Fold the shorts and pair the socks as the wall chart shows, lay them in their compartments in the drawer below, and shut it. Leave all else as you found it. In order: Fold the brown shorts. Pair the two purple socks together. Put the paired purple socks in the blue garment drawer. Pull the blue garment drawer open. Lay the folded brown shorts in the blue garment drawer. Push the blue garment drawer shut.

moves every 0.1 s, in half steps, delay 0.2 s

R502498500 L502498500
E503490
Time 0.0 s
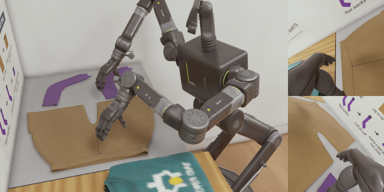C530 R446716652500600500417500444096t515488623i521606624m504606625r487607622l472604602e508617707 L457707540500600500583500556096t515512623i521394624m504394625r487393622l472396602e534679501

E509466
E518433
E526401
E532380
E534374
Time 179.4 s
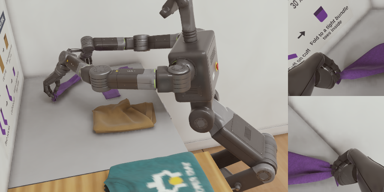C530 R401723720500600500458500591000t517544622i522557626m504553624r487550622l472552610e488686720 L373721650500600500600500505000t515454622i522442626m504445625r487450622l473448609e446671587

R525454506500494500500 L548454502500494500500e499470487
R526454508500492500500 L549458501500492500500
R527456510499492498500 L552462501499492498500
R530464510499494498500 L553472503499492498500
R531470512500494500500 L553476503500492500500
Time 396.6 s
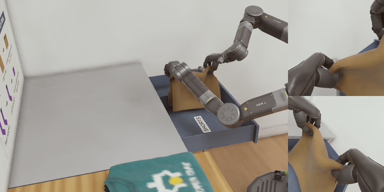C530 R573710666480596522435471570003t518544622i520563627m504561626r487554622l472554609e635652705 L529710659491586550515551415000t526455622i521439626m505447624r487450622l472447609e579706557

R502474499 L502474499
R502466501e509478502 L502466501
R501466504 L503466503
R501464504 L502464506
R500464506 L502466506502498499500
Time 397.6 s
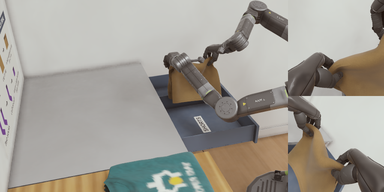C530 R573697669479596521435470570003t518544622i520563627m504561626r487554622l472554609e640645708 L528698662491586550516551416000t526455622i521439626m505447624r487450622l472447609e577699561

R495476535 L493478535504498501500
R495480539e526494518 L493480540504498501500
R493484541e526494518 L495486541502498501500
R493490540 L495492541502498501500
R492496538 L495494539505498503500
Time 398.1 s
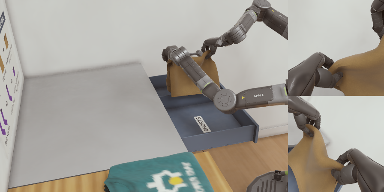C530 R571692678479596521435470570003t518544622i520563627m505561626r487554622l472554609e647644712 L527693672490585552517553417000t526455622i521439626m505447624r487450622l472447609e577694570

R494506537 L494508537
R491506536 L492510538504498501500
R494508531 L494510531504498501500e506484527
R496508522 L498512521504498501500e502486514
R497508511 L499514511e500492508
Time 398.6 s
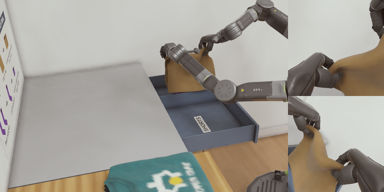C530 R569693688480596521435471570003t518544622i520563627m505561626r487554622l472554609e651647716 L524694683489583555518556419000t526455622i521439626m505447624r487450622l472447609e580689580

R499510502 L501512504502498501500e502498506
R502514499 L502516499e501504502
R502516499 L501518498e501504502
R502518499 L501520498e501504502
R502518499 L501520498e501504502
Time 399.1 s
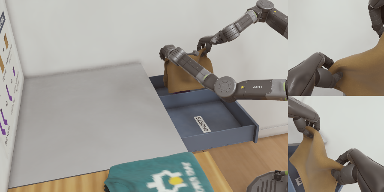C530 R568697691479595521435470570003t518544622i520563627m505561626r487554622l472554609e652649717 L524699686487582556518557420000t526455622i521439626m505447624r487450622l472447609e580689580

R501518498 L501520498e501504502
R501518498 L503518497e501506502
R501516498 L503516497e501508504
R501514498 L503516497
L503508497
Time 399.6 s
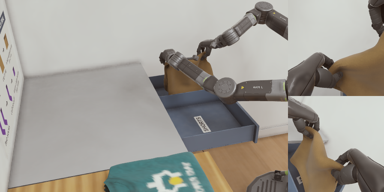C530 R568702692480596521435470570003t518544622i520563627m505561626r487554622l472554609e651652718 L524705686487582556518557420000t526455622i521439626m505447624r487450622l472447609e580691579

hold
hold
hold
hold
R501498498
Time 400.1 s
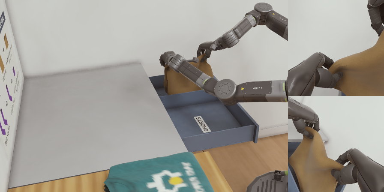C530 R568704692479595521435470570003t518544622i520563627m505561626r487554622l472554609e651652718 L524707686487582556518557420000t526455622i521439626m505447624r487450622l472447609e580692579

R501498496 L501496496
hold
L503496495
hold
hold
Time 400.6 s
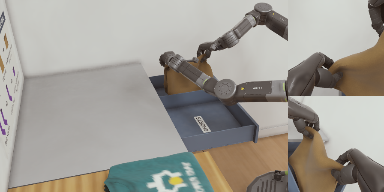C530 R568704691479595521435470570003t518545622i520563627m505561626r487554622l472554609e651652718 L523707686487582556518557420000t526455622i521439626m505447624r487450622l472447609e580692579

hold
hold
hold
hold
hold
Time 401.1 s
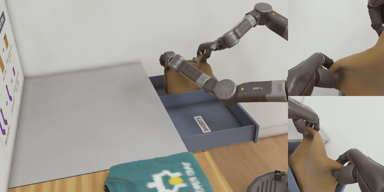C530 R568704691479595521435470570003t518545622i520563627m505561626r487554622l472554609e651652718 L524707686487582556518557420000t526455622i521439626m505447624r487450622l472447609e580692579

hold
hold
hold
hold
hold
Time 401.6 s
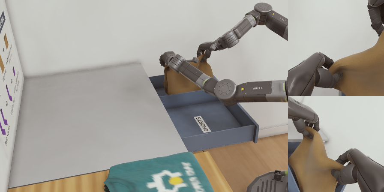C530 R568704691479595521435470570003t518545622i520563627m505561626r487554622l472554609e651652718 L524707686487582556518557420000t526455622i521439626m505447624r487450622l472447609e580692579

hold
hold
hold
hold
hold
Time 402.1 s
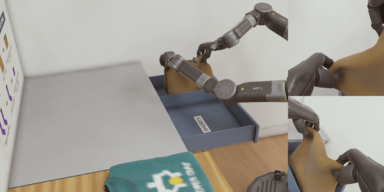C530 R568704691479595521435470570003t518545622i520563627m505561626r487554622l472554609e651652718 L524707686487582556518557420000t526455622i521439626m505447624r487450622l472447609e580692579

hold
hold
hold
R503502489 L505498488
R505506480 L507502479
R507508475 L507504473
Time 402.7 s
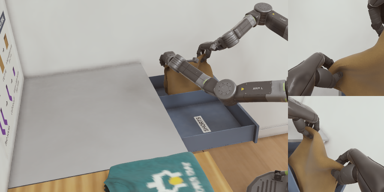C530 R568705691479595521435470570003t518545622i520563627m505561626r487554622l472554609e650652718 L524707685487582556518557420000t526455622i521439626m505447624r487450622l472447609e580692578

R507508473 L509504473
R507510473499502498500e485496490 L508506471500498500500
R509510473 L510506468
R508510471 L509506466
R509512466 L509506466500498500500
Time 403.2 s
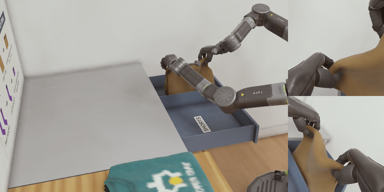C530 R569708684480596521435471570003t518545622i520563627m505561626r487554622l472554609e646653715 L525710678487582555519557420000t526455622i521439626m505447624r487450622l472447609e578697569

R509512464 L511508466
R509510464 L510506464500498500500
R510510462 L512508461499496498500
R511510459 L511508459
R511510459 L511508459498498499500e496506457
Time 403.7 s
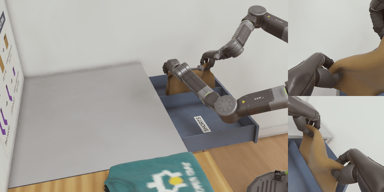C530 R571712675480596521435471570003t518545622i520563627m505561626r487554622l472554609e641654711 L527713669485582555521557420000t526455622i521439626m505447624r487450622l472447609e577702558

R511510457e475500478 L511510457498498499500
R509512458e471502473 L511510459498496501500
R509514458e471506473 L513512459498496499500
R511518459 L512516461
R510518462500498500500 L510516462498498499500
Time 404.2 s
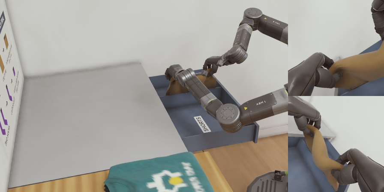C530 R574716665480596521435471570003t518545622i520563627m505561626r487554622l472554609e633656705 L530716659485584552524555420000t526455622i521439626m505447624r487450622l472447609e577705546

R510522464 L510522464496496499500
R510526464498498499500 L510526464496496499500
R510528464 L511528466496496499500
R509528466e477516471 L511530466496496499500
R509530464e476504465 L511528466498496499500
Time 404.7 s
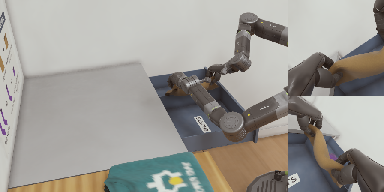C530 R576723655481596520434472570003t518545622i520563627m505561626r487554622l472554609e627661699 L532723649484585549527552419000t526455622i521439626m505447624r487450622l472447609e579708537

R509530466e477496463 L509528466498496499500
R509528466498498499500e480504468 L509526466496496499500
R509526466e482514472 L512526468495496497500
R510526468498498499500 L511526466493496498500
R510524468 L510522468495496497500
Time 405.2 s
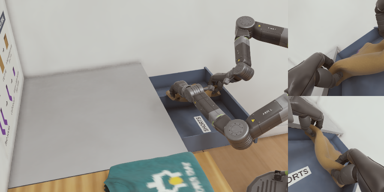C530 R577731646481596519433473569003t518545622i520563627m505561626r487554622l472554609e621662690 L534731640483587546531549418000t526455622i521439626m505447624r487450622l472447609e583711528

R510524468498500499500 L508520469496496499500
R512522468497498497500 L510518470496496499500
R510520470 L510520470493496498500
R508520471498500499500 L509520473493498498500
R509520473498500499500 L507518473493498498500
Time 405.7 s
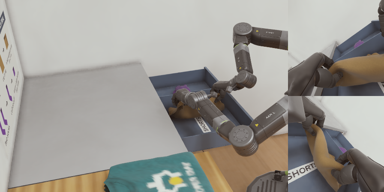C530 R579737638483597517432476569003t518545622i520563627m505561626r487554622l472554609e618667685 L536737632483589542534545417000t526455622i521439626m505447624r487450622l472447609e585713522

R507518475 L510518476493498496500
R508518477499500498500 L510516476493496496500
R508516477e491510477 L508516477493496498500
R506514477498500499500e492508479 L507512479495498497500
R507514479498500499500 L507512481495498497500
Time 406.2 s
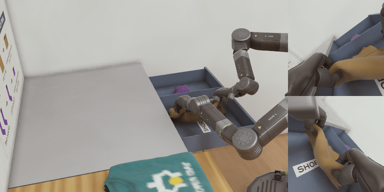C530 R581743630484597516431478569003t518545622i520563627m505561626r487554622l472554609e615673677 L538743624484592535538538416000t526455622i521439626m505447624r487450622l472447609e588713517

R507512481 L506512484495498497500
R506510484498500499500 L506510486496498499500
R504504491 L505504490
hold
hold
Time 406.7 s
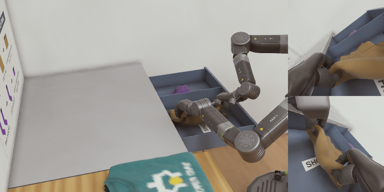C530 R582747625486598514431480569003t518545622i520563627m505561626r487554622l472554609e614676673 L539747619485594531539535415000t526455622i521439626m505447624r487450622l472447609e589713514

R502498501
hold
hold
L501498502
R503498503 L501498504
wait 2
R502496501
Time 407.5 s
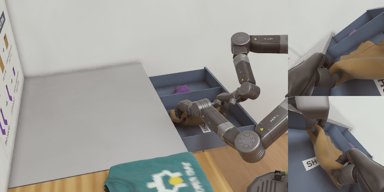C530 R582747625486598514431480569003t518545622i520563627m505561626r487554622l472554609e614676674 L539747620486594531539535415000t526455622i521439626m505447624r487450622l472447609e589713514

hold
R502498499 L502498499498500499500
R503504497 L503502497496498499500
R504508493499500498500 L505506495495498497500
R504510491 L506510492495496497500
R505512488498500499500e503528495 L505512490493496498500
R507514488498498499500e504534499 L505512488493496496500
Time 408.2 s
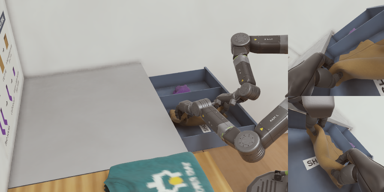C530 R582748624486598514431481570003t518545622i520563627m505561626r487554622l472554609e613678672 L539748619487595529541532414000t526455622i521439626m505447624r487450622l472447609e589713514

R507516488498498499500e503532497 L505512488493496496500
R504516486497500497500e503530495 L505516488491496496500
R504516486497500497500e505530495 L505516488491496496500
R506518486e505530495 L505516488491496496500
R507518488498498499500e505532495 L507518488492496494500
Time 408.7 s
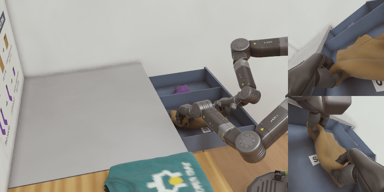C530 R583753621489599512430484570003t518544622i520563627m505561626r488554622l472554609e614686671 L540753615489597521545524414000t526455622i521439626m505447624r487450622l472447609e589713514

R505516488497500497500e506530498 L505518488492496494500
R504516491497500497500e506528498 L505516488491498496500
R505514490495500497500e506526498 L504514491493498498500
R506514492e508526500 L504514491493496498500
R504512493498500499500e508526500 L504512493493496498500
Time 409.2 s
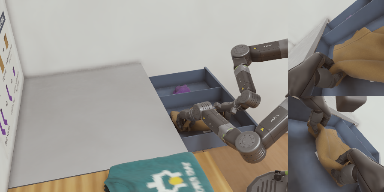C530 R584758617491599510429487569003t518544622i520563627m505561626r488554622l472554609e616694670 L541758612492599514548516414000t526455622i521439626m505447624r487450622l472447609e589714513

R503508495e506520498 L503508495495498497500
hold
R502500499
hold
hold
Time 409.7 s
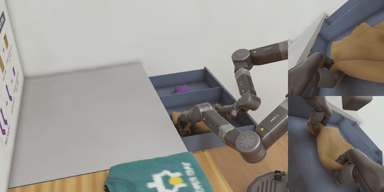C530 R584760616492599508429488569003t518544623i520563627m505561626r488554622l472554609e617698670 L541760610494599510550512414000t526455622i521439626m505446625r487450622l472447609e589714514

L502498501
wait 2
R504500499498500499500t503535478i499470487e503508503 L504500499t496466479i498528488m500510495
Rt500521489i500479492m500490496r500502500l500503500e505514503 L503498497t493480490i499519493m499505497r500497500l500497500
R506498498t498499499i500492497m499497498r500506500l500506500 L503496497t490502500i499506498m499497500r500492500l500494500
R505498496499498498500t497491501i499496498m499498499l500506500 L504496499498500499500t489509502i499503499m499496500l500494500
R505498496t496487501i499501498m499503499r500509499l500507500 L504496499t488514502i500498499m500491500r501492499l500491500
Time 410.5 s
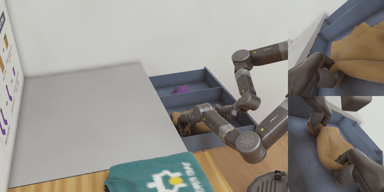C530 R585760616492599507429489569004t518543623i522562627m505561626r488555622l472556609e618699671 L541760609494599510550512414000t526456622i521439627m505445625r487448622l472446609e590714513

R503498497498500499500t497491501i500500499m500501499r500503500l500504500 L504496499t491508501i501501499m500496500r500496500l500496500
R503496497t497489501i500506500m500507500r500506500l500508500e504510501 L505496496t494511500i501495499m500493500r500493500l500492500
R504496499t499494500i500504500m500505500r500503500l500505500e507514502 L505496496t497506500i500498500m500499500r500496500l500497500
R506498498t500495500i500507500m500507500r500507500l500507500e504512501 Lt499510499i500493500m500494500r500492500l500492500
Rt501500500i500503500m500502500r500503500l500503500 L504496499t502501500i500497500m500498500r500497500l500497500
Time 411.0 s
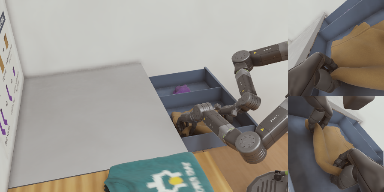C530 R585760614494600506428491569023t514527625i521564625m504565625r488564622l472566609e618701670 L542760608495599509550510414021t512472625i521437625m504436625r487437622l472435609e590713512

R503498497t501497500i500506500m500505500r500506500l500506500 L505498496498500499500t503503500i500493500m500493500r500493500l500492500
R503496497498500499500t501498500i500503500m500502500l500503500 Lt503499500i500496500m500497500r500497500l500496500
R505496496t500495500i500506500m500505500r500506500l500506500 L503496497t502504500i500493500m500493500r500493500l500493500
Rt500498500i500502500m500502500r500503500l500502500e506512500 L503496497t501501500i500498500m500498500r500498500l500498500
R506498498t500494500i500506500m500506500r500505500l500506500 L503496497t501506500i500494500m500494500r500494500l500494500
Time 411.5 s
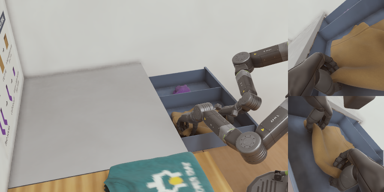C530 R586760614494600505428492569033t515523624i521571625m504571625r488572622l472573609e619702670 L543760608495600508550509414033t514477624i521430625m504430625r487430622l472427609e590713512

R506500498t500498500i500502500m500502500r500502500l500502500 L505498496t500502500i500498500m500498500r500498500l500498500
R503498497t500493500i500506500m500506500r500506500l500506500 L505498496498500501500t500507500i500493500m500493500r500493500l500493500
R503498497t500498500i500502500m500502500r500502500l500502500 L503498497t500502500i500498500m500498500r500498500l500498500
Rt500493500i500507500m500507500r500507500l501506500 L503498497t500507500i500494500m500493500r500493500l500494500
R506498498498500499500t500498500i500502500m500502500r500502500l500502500e506514500 L505498496499500498500t500502500i500499500m500499500r500498500l500499500
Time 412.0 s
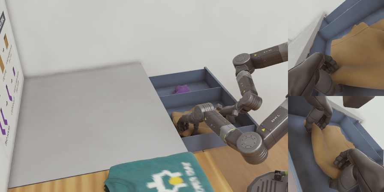C530 R587760613495600505428492569046t515516624i521577625m504577625r487578622l472580610e619704670 L543760606495600508550509414046t515483624i521422625m504422625r487422622l472419609e590713511

R506496498t500493500i500506500m500507500r500507500l500507500e506514500 L505496496t500507500i500493500m500494500r500493500l500494500
R506498498t500498500i500501500m500502500r500502500l500502500e503508497 L503496497t500502500i500498500m500499500r500499500l500499500
R503498497t500493500i500507500m500507500r500507500l500506499e503508497 L503496497498500501500t500507500i500493500m500493500r500494500l500494499
R503498497t500498500i500502500m500501500r500501500l500501500e505512496 L503498497t500502500i500499500m500498500r500499500l500499500
R503498497t500493500i500507500m500506500r500506500l501504499e503510497 L503498497t500507500i500494500m500493500r500493500l500494499
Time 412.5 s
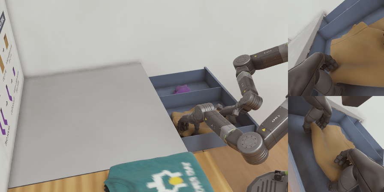C530 R588760612495600504428494569058t515510624i521583625m504584625r487584622l472586610e620706670 L544760605496600507550508414058t515489624i521417625m504417625r487416622l473414610e590712510

R506498498499500498500t500498500i500502500m500502500r500502500l501501500e501506498 L503498497t500502500i500498500m500498500r500498500l500498500
R506498498t500493500i500507500m500507500r500507500l500506498e503508497 L505498496t500507500i500493500m500493500r500493500l500495498
R506498498m500506500e506512498 L503496497499500498500t500506500i500494500m500494500r500494500l500496498
R504498499t500495500e506510498 Lm500495500
Rr500502500 L502498499
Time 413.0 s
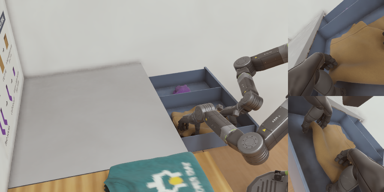C530 R588760611496600504428494569073t515503625i521591625m504591625r487592622l472593608e621709669 L544760604496600507550508414072t515497624i521409626m504409625r487409622l473409608e591712509

hold
hold
hold
R502490499 L502490501
R500482500500498500500 L502482501
R500476500 L500474500499500502500
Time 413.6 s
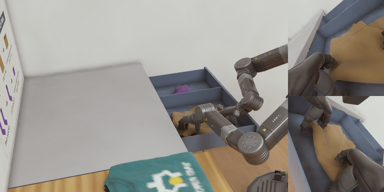C530 R588760611496600504428494569080t515499625i521594625m504594625r487595622l472595607e622709669 L544760604497600506550507414080t515501624i521406626m504406625r487405622l473408608e590712509

R501474502501498502500e493482504 L500472500
R502470501e487472504 L502468499
R501466502500498500500e483464505 L502464501
R501462502500496500500e483458505 L502460499
R501458502e485454506 L502458499
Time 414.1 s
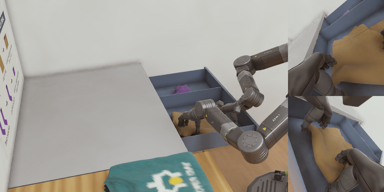C530 R588753611496600504427494568080t515499625i521594625m504594625r487595622l472595607e619703670 L544753604496600506550507414080t515501624i521406626m504406625r487405622l473408608e589709509

R503454503500492500500m500499500e484448509 L504456499500498500500
R502452508501488502500t500501500i500499500r500499500e485440515 L506452498501494502500
R504452513501486502500t501504500i500497500e490432522 L506450498502492501500
R504450515501486502500t500501500i500499500m500499500l500499500e493428525 L507448496502492501500
R505450519500486500500t500502500i500498500m500498500e497430526 L509452495502494499500
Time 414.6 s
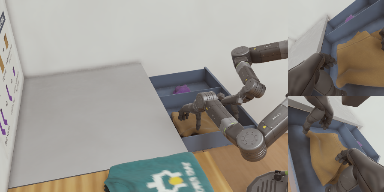C530 R588742612494600504422493563079t515500625i521593625m504594625r487594622l472595607e615688673 L544742603495600506552508415080t515501624i521406626m504406625r487405622l473408608e588705507

R506450521500486500500t500499500i500501500m500499500r500499500e501428527 L509450495501494502500
R506452521501488502500e505428526 L507452496501494502500
R506456521501488502500i500501500e509432524 L509454495501494502500
R506460521502490499500e511450524 L509460495502494499500
R505466517502492499500e510470522 L508466498502496499500
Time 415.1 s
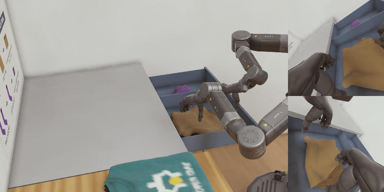C530 R589730617492600504415491553076t515501625i521592625m504592625r487593622l472594607e616669680 L546730602494600507557510418080t515501624i521406626m504406625r487405622l473408608e587701506

R505478509 L504478499500498500500
hold
hold
hold
R497496511501498502500t500501500i500498500m500499500r500498500l500499501 L504504505t500499500r500503500l499498500
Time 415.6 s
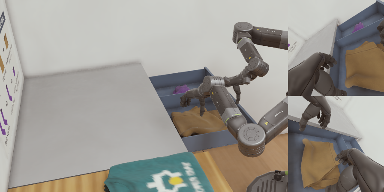C530 R590724620492600504413491548076t515501625i521592625m504592625r487593622l472594607e618665683 L547724601494599508559510420080t515501624i521406626m504406625r487405622l473408608e586699505

R491494521t500508500i500494500m500497500r500497500l500498501 L502510508500502500500t501490501i499505501m500503500r500506500l499501500
R489494526501496504500t500501500i500498500m501500500 L500514508500504500500t500498500i500502500m500502500r500501500
R491494526501496504500t500509500i500494500m500496500r500498500l500497501 L498514509500504500500t500496500i500503500m500505500r500504500l500504501
R491494526501496504500t500499500i500501500m500498500 L498512509498504501500t500498499i500501499m500505500r500504500l500503501
R491494527501496504500t500500499i500499500m500497500r500498500 L500512506498504501500i500505500m500505500l500505501
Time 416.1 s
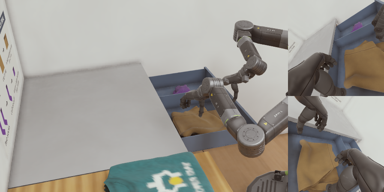C530 R587723624490599505412489546069t515505625i521588625m504591625r487590622l472592608e620664688 L547727603494599508558510419072t515496625i521409626m504409625r487409622l472410608e586701506

R492494529501496504500i500501500 L500512506500504500500t500496500i500504500m500505500r500504500l500504500
R494494531501496502500t500501500i500499500m500498500r500498500l501498501 L500514506500504500500t500495500i500507500m500505500r500505500l500505500
R494494531501496502500t500505500i500496500m500498500r500498500 L498514507t500495500i500504500m500505500r500505500l500504500
R493496533501496504500t500502500i500498500m500498500r500498500l500498500 L498516507500504500500t500496500i500506500m500505500r500505500l500505500
R493496533501496504500t500505500i500498500m500499500r500498500e522490527 L500516506t500496500i500505500m500505500r500505500l500504500
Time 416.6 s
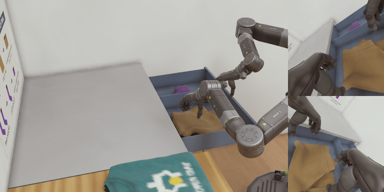C530 R584722632488599505411487543065t515507624i521586625m504587625r487588622l473589609e625663696 L546731604494600508555509417058t515490624i521417625m504417625r487417622l473417609e586702508

R495496535501496504500t500501500m500498500r500498500 L500516506500504500500t500493500i500507500m500505500r500505500l500505500
R495496535503496503500l500498500 L500514506500504500500t500496500m500505500r500505500l500504500
R495498535503496503500t500501500i500498500m500497500r500498500l500503499 L499516504498504499500t500494500i500505500m500505500r500506500l500505500
R494498537502496506500t500504500m500499500r500498500l499501499 L499516504i500506500m500505500r500506500l500505500
R495498539502496506500t500510500i500495500m500498500r500497500l499501498 L499516504500502500500t500494500i500506500m500505500r500506500l500505500
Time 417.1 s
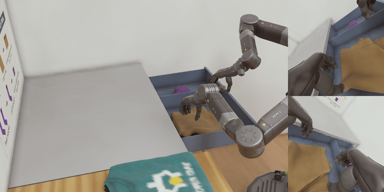C530 R582722641484599507409483539059t515510624i521584625m504584625r488585622l474583611e631662703 L545736605496600507552508415043t515483624i521425626m504425625r487425622l473424609e586704509

R498498542502494508500t500502500i500498500m500499500l499502498 L500516506500504500500t500496500i500506500m500505500r500505500l500504500
R498498544503492510500t500508500i500494500m500496500r500497500l499499498 L497516505t500496500i500506500m500505500r500506500l500505500
R501500548503492510500t500497500i500499500e545500541 L497518505500502500500t500496500i500505500m500505500
R502498549502494508500t500499500i500498500m500498500r500497500l500498500e546498537 L499520504498502501500t500494500i500506500m500505500r500506500l500505500
R502498549502494508500m500498500l500498500e548502536 L499518502498502501500m500505500l500504500
